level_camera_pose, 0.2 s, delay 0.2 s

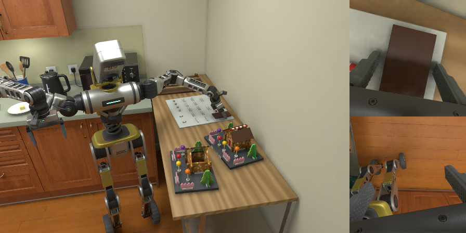R -561 612 875, 0 100 0, -91 0 -41, 110. L 310 888 1520, 43 90 11, 26 0 -97, 84. Base. Camera 914, -2 51 86, 100 3 0
R360653469500600500409500459110 L578722630543590511526500403084 B500500500

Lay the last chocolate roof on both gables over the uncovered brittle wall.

L578722630543590511526499403061
